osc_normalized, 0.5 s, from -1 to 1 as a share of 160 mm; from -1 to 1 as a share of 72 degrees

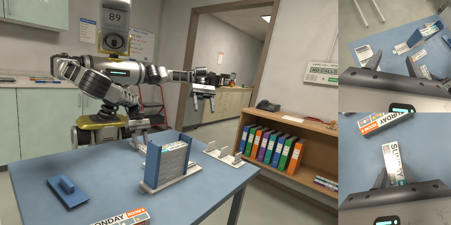R 286 65 861, 50 4 -87, 7 -100 0, 41. L 431 280 1066, 61 -33 -72, -47 -88 1, 66. Base. Camera 989 -334 1232, -77 59 -24, 57 81 13

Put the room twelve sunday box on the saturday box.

[0.011, -0.006, 0.445, 0.001, 0.000, 0.007, 0.38, 0.000, 0.000, 0.000, 0.000, 0.000, 0.000, -0.20, 0.000, 0.000, 0.000]
